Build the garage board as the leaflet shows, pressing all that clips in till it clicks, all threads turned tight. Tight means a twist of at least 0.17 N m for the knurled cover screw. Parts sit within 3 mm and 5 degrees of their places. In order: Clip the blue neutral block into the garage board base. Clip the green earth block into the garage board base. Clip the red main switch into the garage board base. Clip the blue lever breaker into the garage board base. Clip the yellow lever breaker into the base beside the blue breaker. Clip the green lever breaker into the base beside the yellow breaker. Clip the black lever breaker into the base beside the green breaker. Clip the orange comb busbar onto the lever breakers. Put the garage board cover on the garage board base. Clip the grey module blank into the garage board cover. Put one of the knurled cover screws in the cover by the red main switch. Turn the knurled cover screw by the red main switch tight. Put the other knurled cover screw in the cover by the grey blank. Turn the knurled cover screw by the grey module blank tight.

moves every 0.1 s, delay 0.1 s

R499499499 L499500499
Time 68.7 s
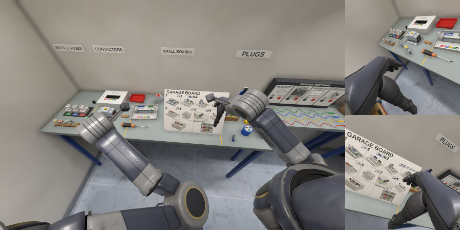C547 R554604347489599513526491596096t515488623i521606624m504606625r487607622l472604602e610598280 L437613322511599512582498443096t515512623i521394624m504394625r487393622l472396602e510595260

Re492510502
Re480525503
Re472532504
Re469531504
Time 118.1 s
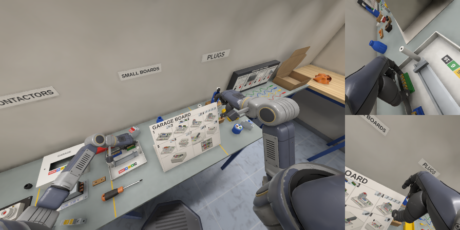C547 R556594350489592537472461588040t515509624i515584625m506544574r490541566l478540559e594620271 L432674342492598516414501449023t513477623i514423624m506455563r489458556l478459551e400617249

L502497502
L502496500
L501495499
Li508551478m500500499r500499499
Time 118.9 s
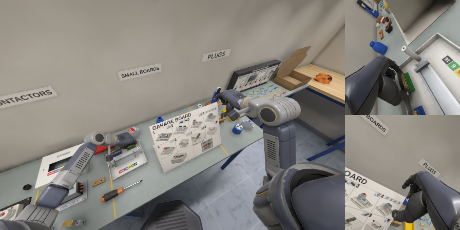C547 R556594350489592537472461588040t515509624i515584625m506544574r490541566l478540559e595619270 L433673341493599514413501450023t515476623i515422624m506455562r490457556l478459551e400616248

L500504499t501488497i502515498
Lt500501500i500499500
L501498499t500501500i500497500
L501489499t500502500i500496500e495494501
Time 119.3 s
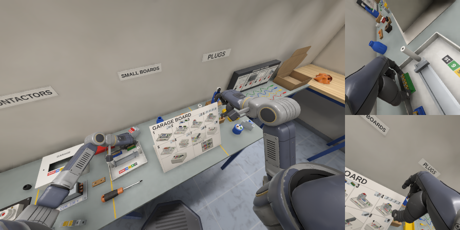C547 R556594350489592537472461588040t515509624i515584625m506544574r490541566l478540559e594619270 L433674341493599514413501450025t515479624i515422625m506455562r490457556l478459551e400617248

L500476499t500503500i500496500e491491501
L500464499t500515500i500489501m500501505r500502504l500501504e489489502
L500457500t500516500i500489500m500501506r500501504l500501503e488487505
L500454506499497499500t501512500i501495500m500499507r500502507l501502506e487483513
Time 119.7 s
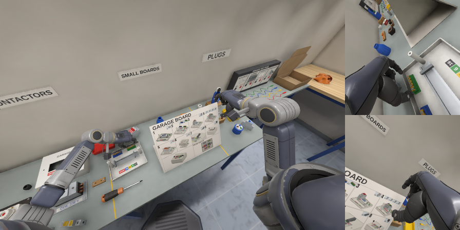C547 R556595350489592537472462588040t515509624i515584625m506544574r490541566l478540559e594620269 L434665341493599514413501450034t514484624i514415625m506456563r490457556l478459552e397614248

L500457515497494499500t501504500i501501500m500500506r500501504l500500503
L500469525495489499500m500500505r500500503l500500503
L501483533494485498500m500501504r500500502l500500502
L501494536493484498500r500501503
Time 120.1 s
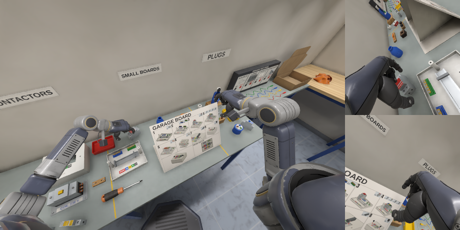C547 R556595350489592537472461588040t515509624i515584625m506544574r490541566l478540559e594620270 L433647347493599509418499442047t515496624i515411625m506456572r490459563l478460557e393606257

L501502535493484498500
L501514530495487498500l501500501e511492528
L500524522497490499500
L499526511499494500500
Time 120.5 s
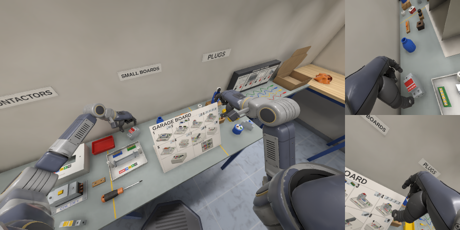C547 R556595350489592537472462588040t515509624i515584625m506544574r490541566l478540559e594620269 L434648362496600497433495426047t515495624i515411625m506457574r490460566l478460559e396601271

L499521502500498500500
L500511498
L500503499
hold
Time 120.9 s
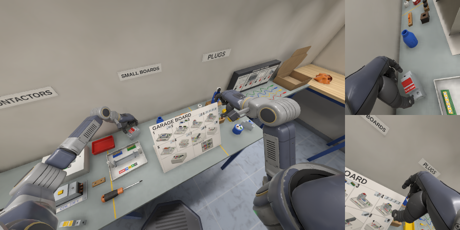C547 R556594350489592537472461588040t515509624i515584625m506544574r490541566l478540559e594620269 L434657365496600495437494422047t515495624i515411625m506457574r490460566l479460559e400603273

hold
L500507500t500495500i500505500
L500514502500499500500t500494500
L500516502t500494500i500505500
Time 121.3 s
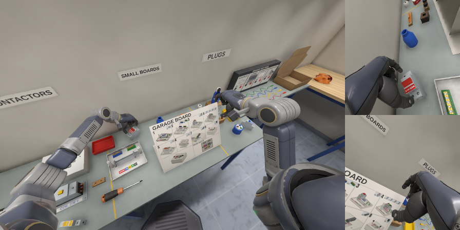C547 R556595350489592537472461588040t515509624i515584625m506544574r490541566l478540559e594620269 L434659365496600495437494422045t515495624i515413625m506457574r490460566l479460559e400603274

L499513500t500495500i500505500
L499507499t500496500i500505500
L500502499t500496500i500505500
Lt500496500i500505500
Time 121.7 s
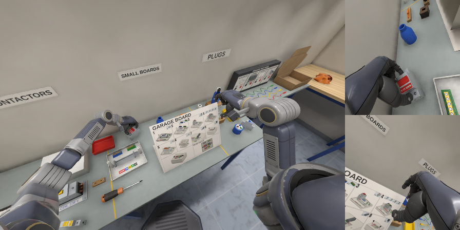C547 R556595350489592537472462588040t515509624i515584625m506544574r490541566l478540559e594620269 L433664366496600495438494422035t515488624i515420625m506457574r490460566l479460559e402605274

Li500505500
Lt500496500i500505500
Lt500496500i499500500
Lt500496500i500499500
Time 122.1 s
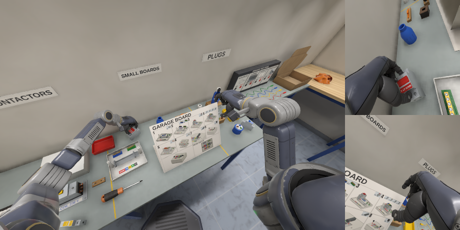C547 R556595350489592537472461588040t515509624i515584625m506544574r490541566l478540559e594620269 L434664366496600495438494422028t515484624i515425625m506457574r490460566l479460559e402605274

Lt500497500i500504499
Lt500493499i501510498m500500497r500499498l500500498
Lt500489498i501514498r500500497
L500497499m500500497l501500497
L500488499t501487498m500500497r500500497
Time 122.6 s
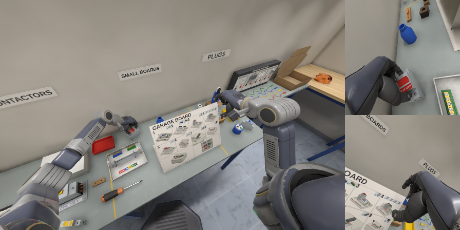C547 R556595350489592537472462588040t515509624i515584625m506544574r490541566l478540559e594620269 L434664366496600495438494422026t515482624i515426625m506456572r490460564l478460558e402605274

L500476499i502513498m500500497r500500497l501499498e493491502
L500463499m500500497l500500498e489485503
L500452498m500500497r500500497l500500498e488482503
L502446495501503500500e488481503
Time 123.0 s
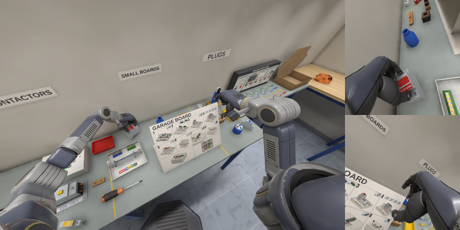C547 R556594350489592537472462588040t515509624i515584625m506544574r490541566l478540559e594619269 L434653366496600496438494422025t515481624i516426625m506456568r490460561l479460555e398600274

L504448490502506500500m500500497r500499497l500499498e488482501
L507461482503511501500e489489495
L509477474504516502500e491498489
L510489471505518503500m500499498r500499499l500499498e493504486
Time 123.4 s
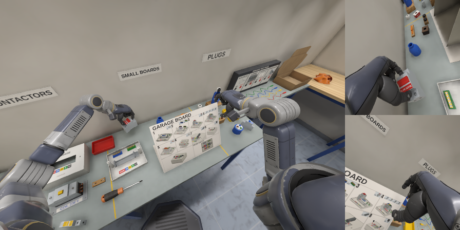C547 R556595350489592537472462588040t515509624i515584625m506544574r490541566l478540559e594620269 L435635362495600499431496428025t515481624i516426625m506456565r490459558l478459552e394595273

L510496471505519503500e495507485
L511499471505519502500e496507485
L511499472505518502500r500499499e496506486
L510499472504518502500e496505486
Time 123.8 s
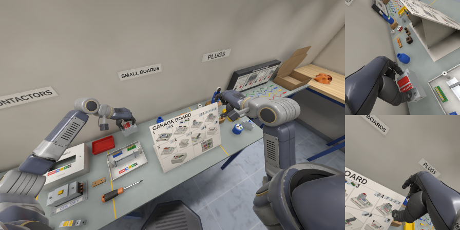C547 R556595350489592537472462588040t515509624i515584625m506544574r490541566l478540559e594620269 L440632349492599511412498453026t515481624i516426625m506455563r490459557l478458551e391599264

L509498472505518503500
L510499471505518503500
L510499471505518502500
L510499472504519502500
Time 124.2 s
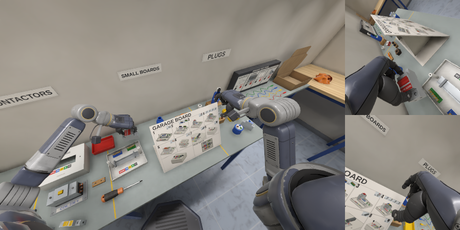C547 R556594350489592537472462588040t515509624i515584625m506544574r490541566l478540559e594620269 L444632339491598519403496475026t515481624i516426625m506455563r490458556l478458551e390600259

L510499472504519502500
L510499472505518503500e497501488
L509499472505518503500e496500488
L507498473504518502500e497499491
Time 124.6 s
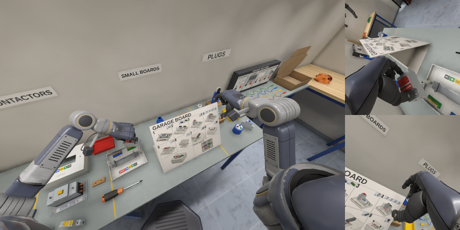C547 R556595350489592537472462588040t515509624i515584625m506544574r490541566l478540559e594620269 L448632327494596529400493502026t515482624i516426625m506455563r490458556l478458551e389602253

L505499475503518502500
L500499479502519503500
L496499483500519503500
L490499487498518504500
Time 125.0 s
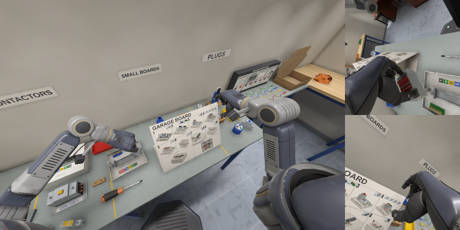C547 R556595350489592537472461588040t515509624i515584625m506544574r490541566l478540559e594620269 L451632317500594535405489530026t516482624i516426625m506455563r490458556l478458551e388602249

L486500491496518504500
L482500496494518504500
L478500500493517505500
L474500503492517506500e495478522
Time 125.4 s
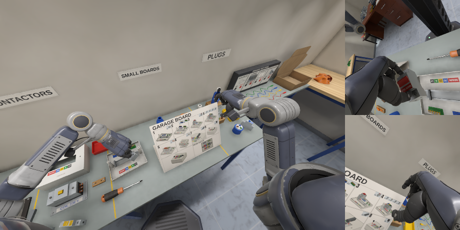C547 R556595350489592537472461588040t515509624i515584625m506544574r490541566l478540559e594620269 L445632313504596529418486555026t516481624i516426625m506455563r490458556l478458551e385597253

L472500505491516506500e494470524
L471502506491516506500e494463525
L471506507491515505500t502487498i500512498r499499500e497462526
L473519507492514505500e502470525
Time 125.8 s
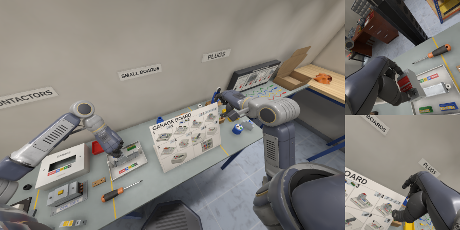C547 R556595350489592537472461588040t515509624i515584625m506544574r490541566l478540559e594620269 L433633315501599516436489576026t516481624i516426625m506455563r490458556l478458551e383585263

L477531506493512505500e507487521
L486539503496507503500e509505514
L496540500e509515508
L500533498e507515503
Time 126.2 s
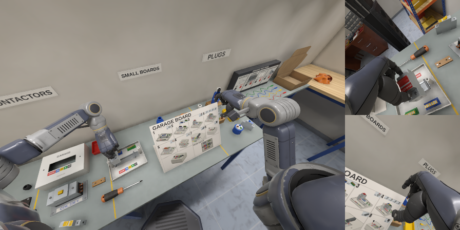C547 R556595350489592537472462588040t515509624i515584625m506544574r490541566l478540559e594620269 L423645317498600505450494586026t517481624i514426626m506455563r490457556l478458551e385579271

L500523498
L500511498
L501502499t499488498i502513497
hold
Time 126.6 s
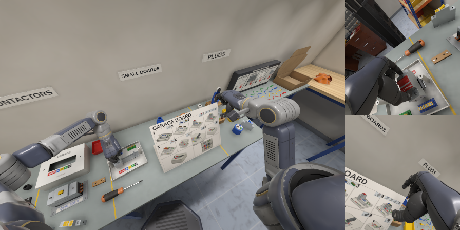C547 R556595350489592537472461588040t515509624i515584625m506544574r490541566l478540559e594620269 L423657317497600505450494586026t517481624i514426626m506455563r490457556l478458551e387584272

hold
L500500499500502500500
L500502499499503500500
L501505498499503500500
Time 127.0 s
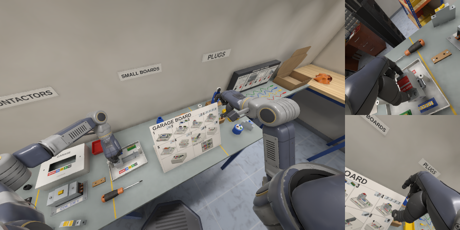C547 R556595350489592537472462588040t515509624i515584625m506544574r490541566l478540559e594620269 L423657317497600506451494587026t516481624i514426625m506455563r490457556l478458551e387584272

L501506498499502501500
L500506499
L500505499500501500500
L500505498
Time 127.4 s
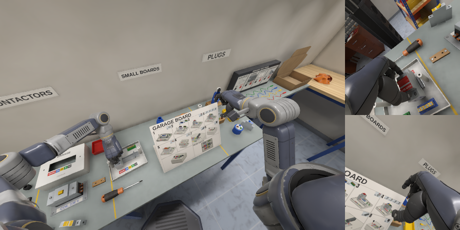C547 R556595350489592537472462588040t515509624i515584625m506544574r490541566l478540559e594620269 L423660317497600504454495589026t516481624i515426625m506455563r490457556l478458551e389585274

L500504499
L500502499
L500501499
hold
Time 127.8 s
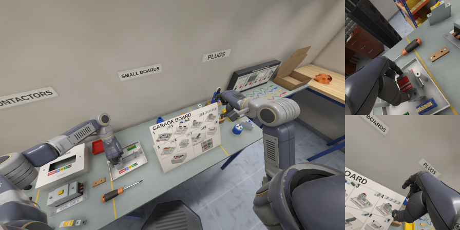C547 R556595350489592537472461588040t515509624i515584625m506544574r490541566l478540559e594620269 L423661317497600504454495589026t516481624i515426625m506455563r490457556l478458551e389586274

hold
L500502499500498500500
L500503499500497500500
L500507498
L500511498
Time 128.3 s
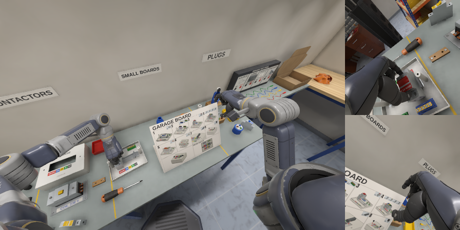C547 R556595350489592537472461588040t515509624i515584625m506544574r490541566l478540559e594620269 L423662317497600504453495588026t515481624i515426625m506455563r490457556l478458551e389586273

L500515498
L499517499
L499519500
L499521501e504506503
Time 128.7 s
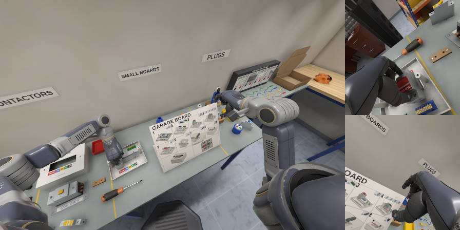C547 R556595350489592537472461588040t515509624i515584625m506544574r490541566l478540559e593620270 L422663317497600503452496588027t515484624i515429623m506455563r490457556l478458551e389588274

L499521501
L498520501
L498513502
L498505502
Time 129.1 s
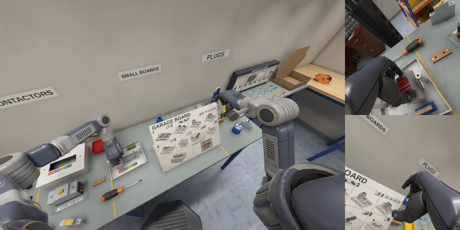C547 R556595350489592537472461588040t515509624i515584625m506544574r490541566l478540559e593620271 L422663317497600503452496588028t515485624i515430623m506455563r490457556l478458551e389587276

L498499502
L499494501
L500493500
L500493498t501488498i502513498
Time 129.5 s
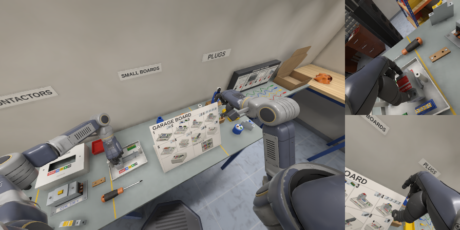C547 R556595350489592537472462588040t515509624i515584625m506544574r490541566l478540559e595619269 L423662317497600503452496588026t515482624i515427625m506455563r490457556l478458551e390586273

hold
hold
hold
hold
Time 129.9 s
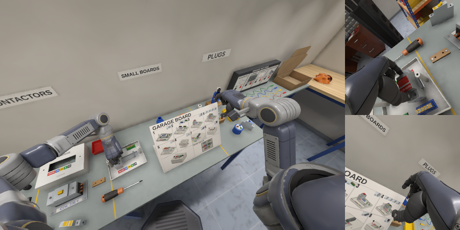C547 R556594350489592537472461588040t515509624i515584625m506544574r490541566l478540559e594619269 L423661316497600504452495588026t516482624i515427625m506455563r490457556l478458551e389586273

L500502499t500494499i501507499
L501504499t501500500i499500500
L501503499t500501500i500498500
L501498499t500502500i500497500
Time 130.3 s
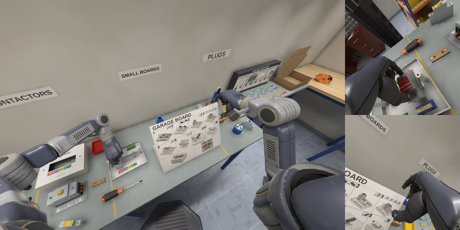C547 R556594350489592537472462588040t515509624i515584625m506544574r490541566l478540559e595619269 L423662316497600504452495588027t516484625i515427625m506455563r490457556l478458551e389587273

L501487499t499503500i500496500e497492501
L502473499t499507500i500492500m500501503r500501502l500501501e494486500
L505462500502499500500t499511499i500488500m500500506r500502504l501502505e492483498
L511455501504498499500t500508500m500500506r500501503l500501504e492482497
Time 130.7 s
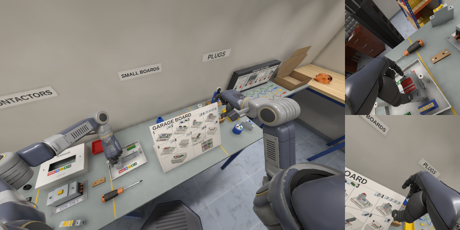C547 R556594350489592537472462588040t515509624i515584625m506544574r490541566l478540559e594619269 L423656317497600504452495588034t515487625i515422625m506456564r490457557l478458551e388583273

L520454504508496498500i500494500m500500506r500501506l501502504e493483497
L529457506511494498500t500501500m500501505l501501504e494486496
L534459508513493498500m500501504r500501505l501501504e497490499
L536460509513493497500i500499500r500500502e500489504
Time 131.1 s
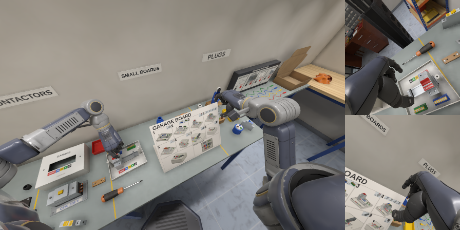C547 R556594350489592537472461588040t515509624i515584625m506544574r490541566l478540559e594620269 L432637319498599515447486584046t515496624i515412625m506456572r490459563l479461556e384576271

L537461510511493496500r500500502e503489509
L537462510508494496500l500500501e506489514
L537462510505494495500e509488518
L537462510503494494500e512486521
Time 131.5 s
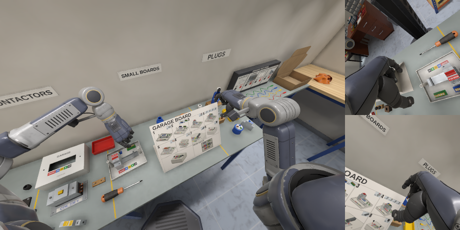C547 R556594350489592537472461588040t515509624i515584625m506544574r490541566l478540559e594620269 L447619325500595531438476575046t515495624i515411625m506457574r490459566l479461559e385571274

L535463510501494494500
L531466509500495495500
L524474507500496496500
L516483504500498497500
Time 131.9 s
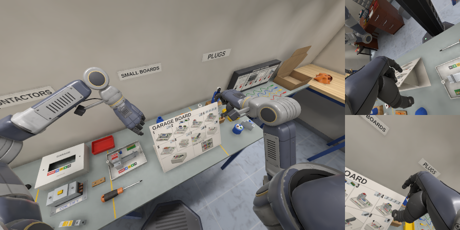C547 R556594350489592537472462588040t515509624i515584625m506544574r490541566l478540559e595619270 L463603329505594533430479568046t515495624i515411625m506457574r490459566l478461560e390565283

L507491502500499498500
hold
hold
hold
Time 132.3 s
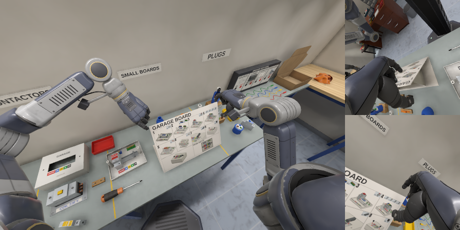C547 R556594350489592537472461588040t515509624i515584625m506544574r490541566l478540559e595619270 L467598331507594533428481567046t515495624i515411625m506457574r490459566l478461560e393563286

hold
hold
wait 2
L499501499
hold
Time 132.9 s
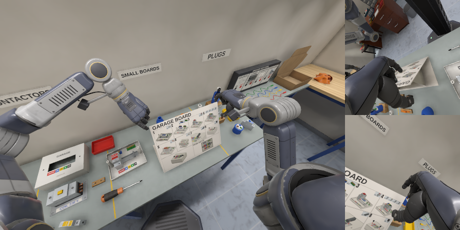C547 R556594350489592537472461588040t515509624i515584625m506544574r490541566l478540559e595619270 L467598331507594533428481567046t515495624i515411625m506457574r490459566l478461560e393563286

hold
L500499498
B501498499
B504492497
B508484493
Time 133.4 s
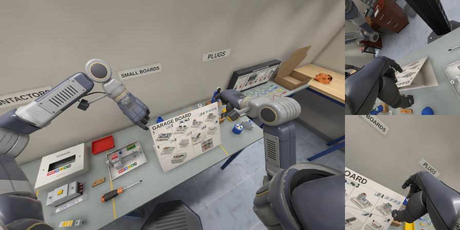C547 R556594350489592537472461588040t515509624i515584625m506544574r490541566l478540559e595619270 L467598331507594533428481567046t515495624i515411625m506457574r490459566l478461560e393564286

B512475489
B515466485
B518459482
B521453480
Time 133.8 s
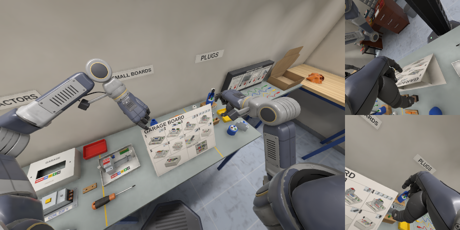C547 R557594350489592537472462588040t515509624i515584625m506544574r490541566l478540559e596619270 L468598331507594533428482567046t515495624i515411625m506457574r490459566l478461560e394564286

B524448478
B525444476
B526441474
B527438473
